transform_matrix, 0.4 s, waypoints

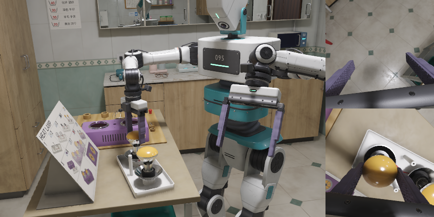R 491 -144 128, 0 0 -100, -1 100 0, 79. L 490 403 269, 48 18 -86, 35 -94 0, 128. Base. Camera 1114 874 625, -57 -76 -30, -79 61 -4
right matrix: -1.000 -0.010 0.002 0.491 -0.010 1.000 -0.001 -0.144 -0.002 -0.001 -1.000 0.128; gripper: 0.079
left matrix: 0.807 0.351 0.475 0.490 0.302 -0.936 0.179 0.403 0.508 -0.001 -0.862 0.269; gripper: 0.128
base: 0.000 0.000 0.000

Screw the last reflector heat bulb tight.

right matrix: -0.640 0.769 0.001 0.491 0.769 0.640 -0.003 -0.144 -0.003 -0.001 -1.000 0.127; gripper: 0.073
left matrix: 0.807 0.351 0.475 0.490 0.302 -0.936 0.179 0.403 0.507 -0.001 -0.862 0.269
